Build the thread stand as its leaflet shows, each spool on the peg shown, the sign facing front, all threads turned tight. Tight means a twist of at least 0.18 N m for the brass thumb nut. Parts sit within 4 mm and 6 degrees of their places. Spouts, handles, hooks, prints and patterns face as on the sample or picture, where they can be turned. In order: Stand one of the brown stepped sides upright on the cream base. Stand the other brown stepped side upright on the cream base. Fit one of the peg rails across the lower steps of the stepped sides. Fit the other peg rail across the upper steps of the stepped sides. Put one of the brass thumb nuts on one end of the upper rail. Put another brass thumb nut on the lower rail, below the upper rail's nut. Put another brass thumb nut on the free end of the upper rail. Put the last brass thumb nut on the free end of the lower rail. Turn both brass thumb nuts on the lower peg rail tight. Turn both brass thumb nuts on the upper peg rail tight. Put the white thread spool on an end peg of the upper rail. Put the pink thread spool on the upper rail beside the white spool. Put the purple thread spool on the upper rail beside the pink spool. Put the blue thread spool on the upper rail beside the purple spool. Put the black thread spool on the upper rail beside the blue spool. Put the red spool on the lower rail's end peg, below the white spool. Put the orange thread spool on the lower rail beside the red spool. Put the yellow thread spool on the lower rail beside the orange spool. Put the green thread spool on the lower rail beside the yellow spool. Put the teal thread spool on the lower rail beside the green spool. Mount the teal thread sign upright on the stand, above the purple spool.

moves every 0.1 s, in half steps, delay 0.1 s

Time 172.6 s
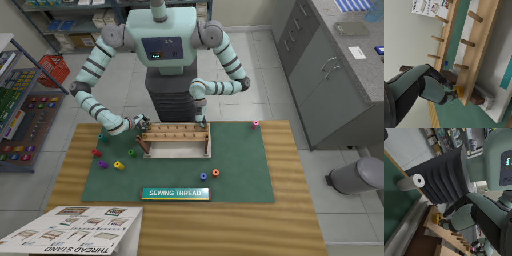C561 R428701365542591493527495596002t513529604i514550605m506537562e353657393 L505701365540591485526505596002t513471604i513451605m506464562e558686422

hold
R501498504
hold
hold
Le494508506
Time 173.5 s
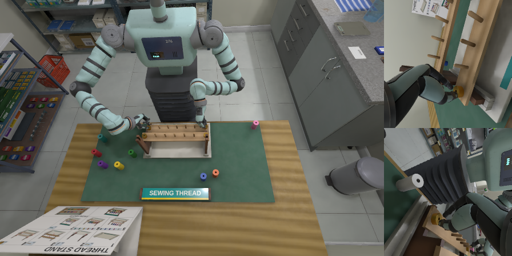C561 R428701365542591493527495596002t513529604i514550605m506537562e353657393 L505701365539591485526504596002t513471604i513451605m506464562e553692427

Le440538541
Le464520523
hold
hold
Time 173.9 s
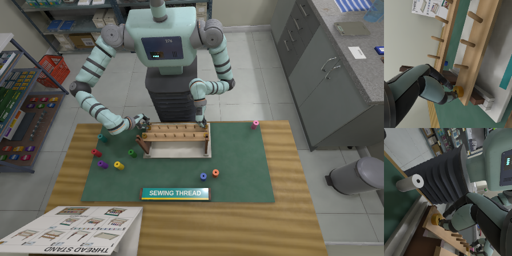C561 R428701365542590493527495596002t513529604i514550605m506537562e353657393 L505701365539591485526505596002t513471604i513451605m506464562e541700436

R501502501 L501502501
R501504501500502500500 L501506504500504500500
R501506501500516500500 L501506504500520500500
R501508504500534500500 L503506503499542501500
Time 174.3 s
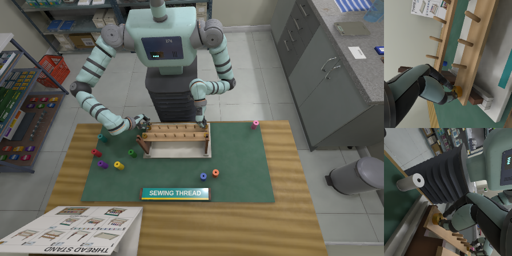C561 R428702365542590492529495596001t512530604i514550605m506537562e353657394 L505702365539590483530505595002t512472605i513450605m506464562e542699436

R503506506500554500500 L504506504499568501500
R506506506501570501500t503499501 L507506504500588500500
R507504504500578500500t505499501 L510506504503598500500t502498500
R504504504500582500500t507499501 L508506503501602501500e606372493
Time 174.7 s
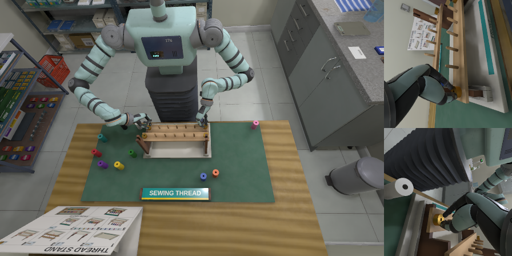C561 R428702366533591475567496574001t508530604i514549605m506537562e346660402 L505702365525590465575504565002t511472604i513450605m506464562e565685436

R503506503500584500500t508499501 L510506502503604503500e575378478
R503506503501584499500t509499501i499500500e479520545 L511506497501602501500t503499500e545398463
R504504504500584497500t510498501 L511506495501600501500t504499500e514442454
R506504503500582497500t512498501 L509504492501600501500t504499500e489486445
